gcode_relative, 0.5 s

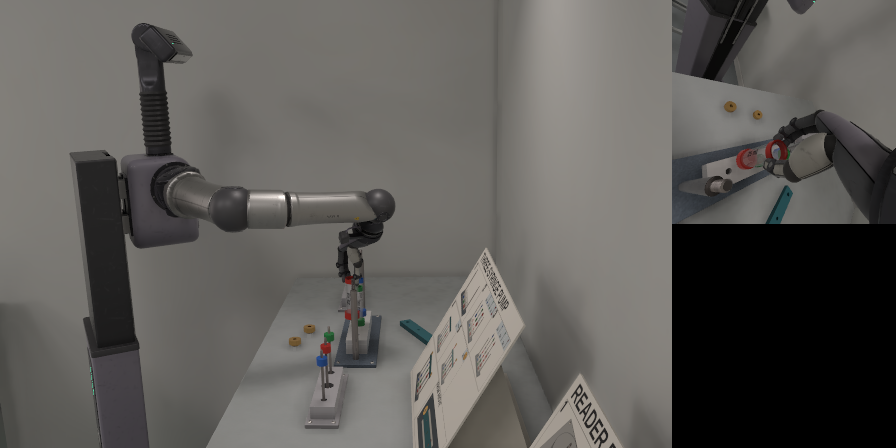R 377 -389 165, 0 1 -100, -12 99 1, 24, tips 12 20 104, 20 55 105, 5 56 105, -8 36 47. Base. Camera -221 -1709 604, 39 90 -21, 91 -40 -4

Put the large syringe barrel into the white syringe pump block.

G91 G1 X0.0 Y-6.2 Z-10.5 A0.0 B-0.2 C0.8 S8.7
